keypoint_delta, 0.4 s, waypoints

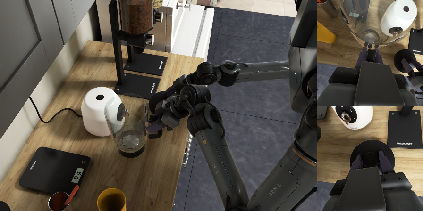R 38 976 877, -70 71 0, 0 0 100, 51. L -15 841 643, -59 80 12, 21 1 98, 22. Camera 1066, 1 76 66, 100 -1 0

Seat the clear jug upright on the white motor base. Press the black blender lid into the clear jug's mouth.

R481411491501501505498501486 L454408520503495507505495553
